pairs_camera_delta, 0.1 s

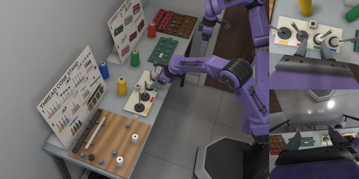R 360 -239 1378, 0 67 75, -29 71 -64, 94. L 109 -36 1426, -51 40 76, 38 -69 61, 46. Base. Camera 1131, 0 -66 -75

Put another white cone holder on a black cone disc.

R: position x=-1 y=+0 z=+0 rotation rx=+0.1 ry=+0.0 rz=+0.0 | L: position x=-15 y=+42 z=-52 rotation rx=-0.2 ry=+0.2 rz=-0.2 | base forward=+0 left=+0 turn_left=+0.0
